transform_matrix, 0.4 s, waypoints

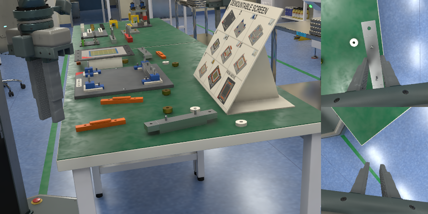R 480 -449 129, 0 0 -100, 94 -33 0, 26. L 699 541 102, 0 0 -100, 90 44 0, 29. Base. Camera 896 -1096 385, -27 90 -33, 96 26 -7
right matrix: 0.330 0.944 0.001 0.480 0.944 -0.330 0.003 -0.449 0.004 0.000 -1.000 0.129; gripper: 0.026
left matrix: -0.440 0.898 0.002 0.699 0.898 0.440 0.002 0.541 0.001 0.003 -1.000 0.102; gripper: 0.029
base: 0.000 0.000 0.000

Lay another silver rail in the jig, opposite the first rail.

right matrix: 0.330 0.944 0.000 0.481 0.944 -0.330 0.002 -0.449 0.002 0.000 -1.000 0.129
left matrix: -0.439 0.898 0.000 0.700 0.898 0.439 0.002 0.542 0.002 0.001 -1.000 0.110; gripper: 0.000
